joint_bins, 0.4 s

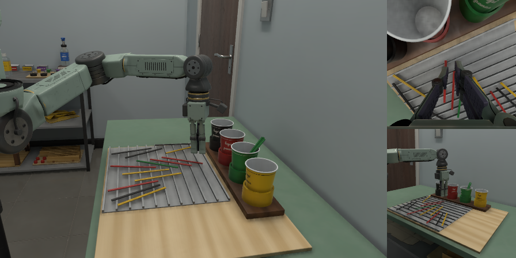R joints -62 105 84 96 72 90 -13, 740 88 83, 4 -8 -100, -39 -92 6, 13. Torso joints 517. Base. Camera 539 -736 455, 20 92 -35, 98 -20 4

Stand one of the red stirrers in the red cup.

138 126 142 112 125 149 148 27 128 128 128 128
